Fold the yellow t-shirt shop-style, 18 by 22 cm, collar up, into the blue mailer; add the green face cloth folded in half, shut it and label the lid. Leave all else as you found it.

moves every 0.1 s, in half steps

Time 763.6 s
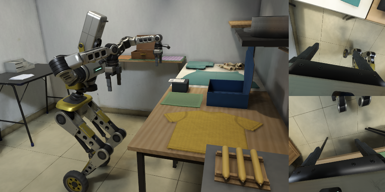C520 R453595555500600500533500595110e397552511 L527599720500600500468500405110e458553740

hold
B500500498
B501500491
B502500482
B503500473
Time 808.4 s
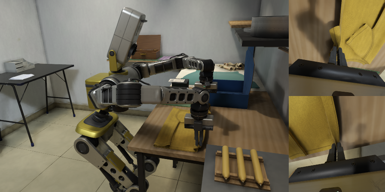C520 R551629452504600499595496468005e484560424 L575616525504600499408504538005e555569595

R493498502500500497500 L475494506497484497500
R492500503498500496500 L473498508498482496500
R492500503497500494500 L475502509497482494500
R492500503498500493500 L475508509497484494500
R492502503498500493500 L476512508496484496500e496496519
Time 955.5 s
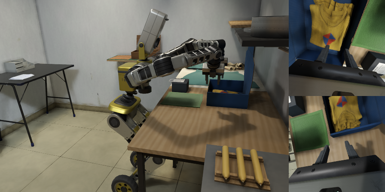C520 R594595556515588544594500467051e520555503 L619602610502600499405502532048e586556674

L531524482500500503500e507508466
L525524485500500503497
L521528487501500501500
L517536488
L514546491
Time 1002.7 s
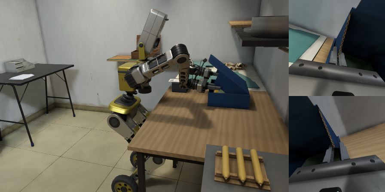C520 R608605567593506463463510408020e543548541 L634604631595517473474490404003e572574714

R459498511
R457496514e499494513
R462496514
R471496508
R479498494505498510500
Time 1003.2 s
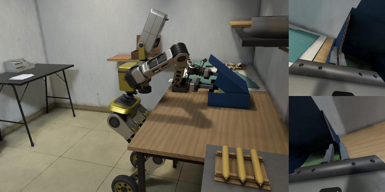C520 R598604570593507464463511408020e543546542 L634604631595517473474490404003e572573714

R484496479508494518503
R483490465509492522500
R482488455511492524503e432462423
R483486457511492524500e425466425
R485486467512492522500e427476432
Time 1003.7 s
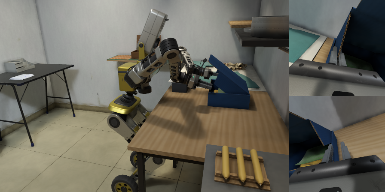C520 R594601560591530472467512406026e528538525 L634604631595517473474490404003e572574714

R489484479519492515500e436488437
R494482489526490508500
R498482493528490505500e447522434
R498482493528490505500e450536434
R500480494528492505500e451532444
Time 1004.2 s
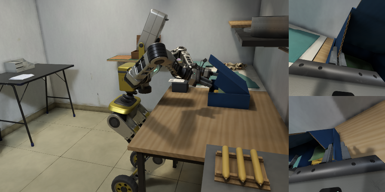C520 R592596557590541489474533409026e512541507 L634604631595517473474490404003e572574714

R500478494528492505503e452524455
R501478496528490505500e452520463
R500478497528490502500e454520468
R500478497528490502500
R500478497528490505500
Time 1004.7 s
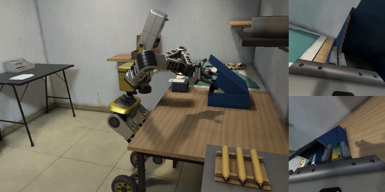C520 R592590556589544509481556419029e500547497 L634604631595517473474490404003e572574714

R501478499528492505500
R503478500528492505500
R501480501528490505500
R501480501527490503503e476508491
R500484503527490503500
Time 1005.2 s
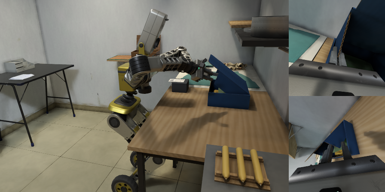C520 R592584556586543529484575435032e492551493 L634604631595517473474490404003e572574714

R500484503528490505500e485518489
R500486503529488510500e493526488
R500488506530488515500e495522490
R499488507530486517500e500522492
R497486509530484517500
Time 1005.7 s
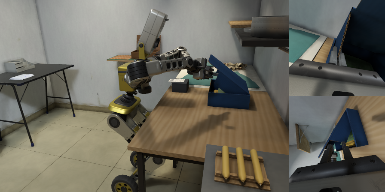C520 R592580557576541550481588456032e490557491 L634604631595517473474490404003e572574714

R499486510532484516500
R499488510532486516500
R498488511530486517500
R498486511530484517500
R499486513530484517500
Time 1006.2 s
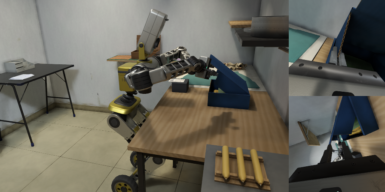C520 R592576560562534571471594480032e494566488 L634604631595517473474490404003e572574714

R499486513530484517503
R500486514530484515500
R500488514530486515500
R500488514530486517500
R500488514530486517500
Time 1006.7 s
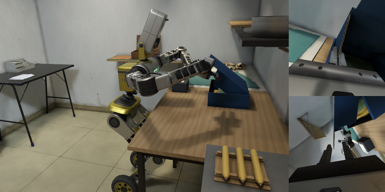C520 R592573564547520586458591502035e500573488 L634604631595517473474490404003e572574714

R500488514530486517500
R500488514532484516500
R502490516532484516500
R502492516527486515500
R500494508516492509500
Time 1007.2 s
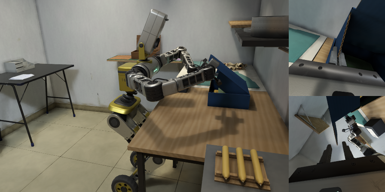C520 R592570568533501594444581519035e507580490 L634604631595517473474490404003e572574714

hold
hold
hold
R508500524500500500495
R516500545500500500488
R517500549
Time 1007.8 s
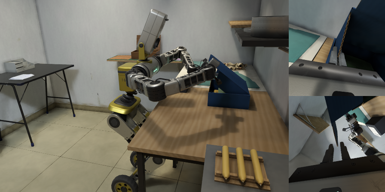C520 R594570573533500595443580519023e511580492 L634604631595517473474490404003e572574714

R514500538500500500494
R508500527
R506502517
hold
R501500501
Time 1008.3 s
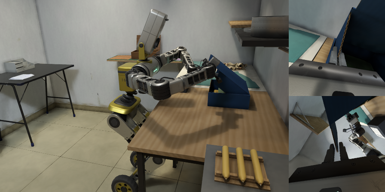C520 R596570579532500595443580519017e515580494 L634604631595517473474490404003e572574714

R500500500500502500484
hold
R500500500500500500500
hold
hold
L499500507499500501517
